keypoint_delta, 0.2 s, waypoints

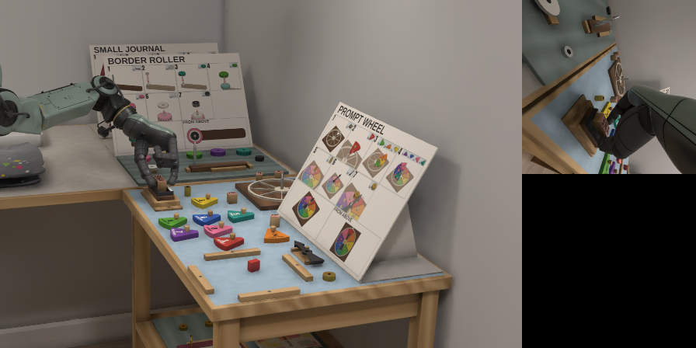R -217 633 2013, 21 75 -62, 94 1 33, 15, tips 19 32 149, 20 80 150, 8 51 86, -13 50 76. Base. Camera 690, 1 29 96, 100 -4 0

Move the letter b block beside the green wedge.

R500500500504500502496500499t500500500i500500500m500501502r500498503 B500500500
